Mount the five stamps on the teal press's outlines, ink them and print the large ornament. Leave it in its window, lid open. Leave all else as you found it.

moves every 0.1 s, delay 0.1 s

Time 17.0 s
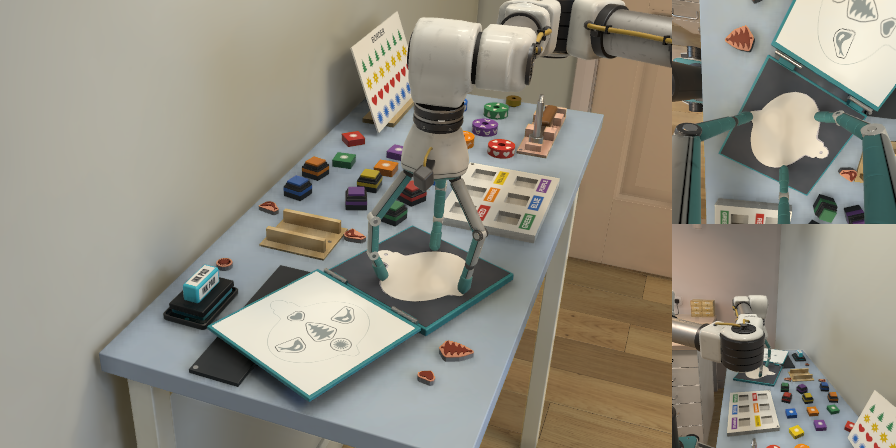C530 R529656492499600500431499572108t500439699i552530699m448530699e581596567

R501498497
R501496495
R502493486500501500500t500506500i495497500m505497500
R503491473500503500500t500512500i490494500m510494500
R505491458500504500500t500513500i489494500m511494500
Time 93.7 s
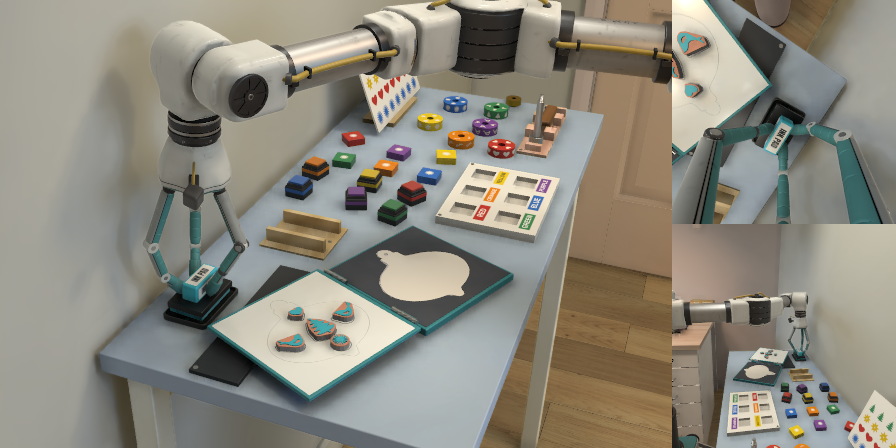C530 R455654480492600503409491540023t500477699i514507698m486507698e545584515

Rt500511497i497494498m503495499
Rt500504499i499498500m501498500
Rt500499500i501500500m499500500
Rt500498500i501500500m499500500
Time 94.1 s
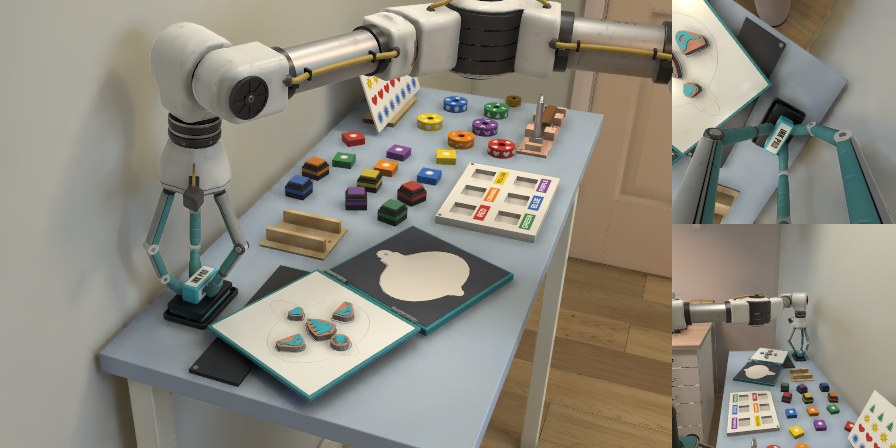C530 R455654480491600503409491540025t500476699i514508699m485508699e546585515

Rt500498500i502500500m498500500
Rt500498500i503501500m497501500
Rt500495500i507504500m493504500
Rt500493500i510507500m491506500
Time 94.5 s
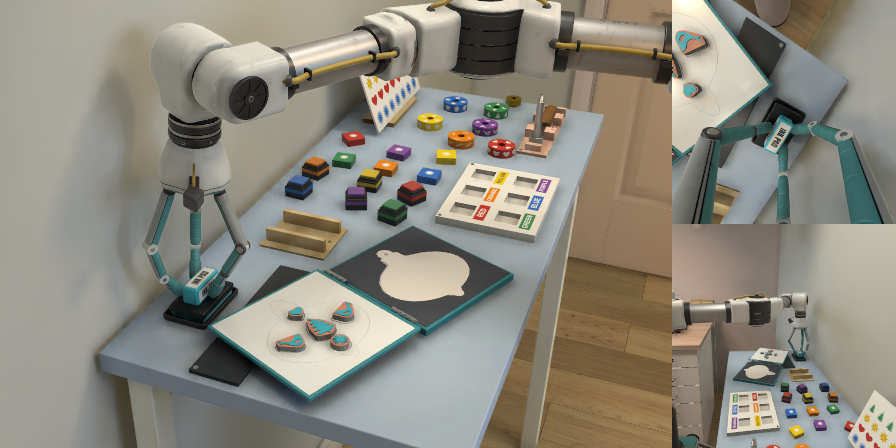C530 R455654480492600503409491540030t500473699i516508699m483508698e545585515

Rt500495500m492506501
Rt500499500i505504501
Rt500502500
Ri501501500
hold
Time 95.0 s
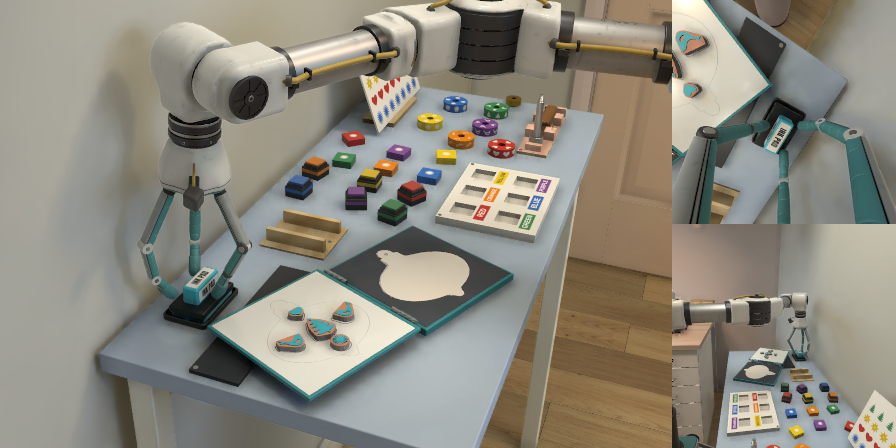C530 R455654480492600503409491540048t500469699i526515700m474515699e545585515

hold
R501496499
R501493499
R502486498
R504482495501500499500t500497500i503501500m497502500
R511481487502499498500t500492500i508504500m492505500
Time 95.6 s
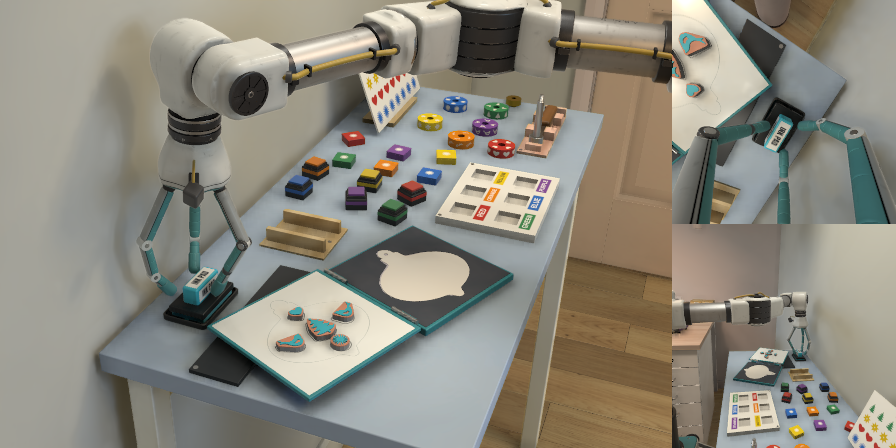C530 R455652480492600503409491540048t500469699i526515699m474515699e546584515

R519483478503498495500t500486500i512507500m488507500
R528487467505496492500t500488500i511506500m489506500e497490480
R535490459506495490500e496490474
R540492454506495489500e495492471
